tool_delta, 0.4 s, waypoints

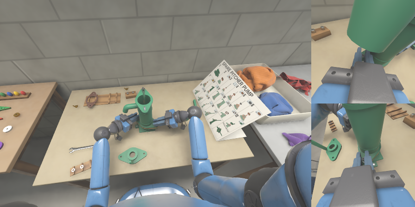R 1 638 376, -88 47 2, 3 0 100, 12. L -115 639 423, 63 34 70, 75 -1 -67, 12. Base. Camera 716, 0 78 63, 100 0 0

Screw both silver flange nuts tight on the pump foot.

R498501502439500534497 L499498501435499524496 B500500500
